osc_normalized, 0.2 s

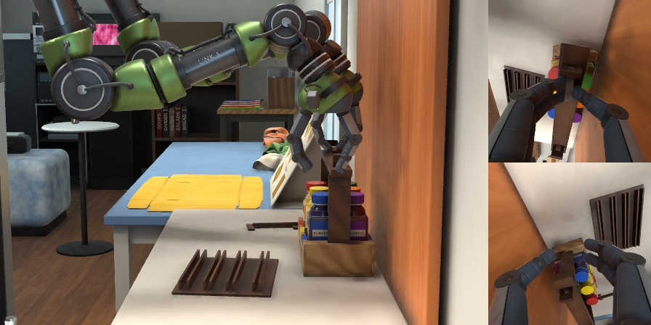R 580 -182 223, -1 2 -100, -97 25 1, 41, tips 0 -30 146, 12 28 147, -12 28 147. L 621 71 220, -10 -5 -99, 99 5 -10, 5, tips 0 10 145, 12 -12 146, -12 -12 146. Base. Camera 475 -1487 425, -2 99 -15, 100 2 0

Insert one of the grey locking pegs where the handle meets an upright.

[0.000, 0.000, 0.000, 0.000, 0.000, 0.000, 0.35, 0.000, 0.000, 0.000, 0.000, 0.000, 0.000, 0.000, 0.000, 0.000, -0.005, 0.015, -0.002, 0.002, 0.000, -0.015, 1.00, 0.000, 0.000, 0.000, 0.000, 0.000, 0.000, 0.000, 0.000, 0.000, 0.000, 0.000, 0.000]
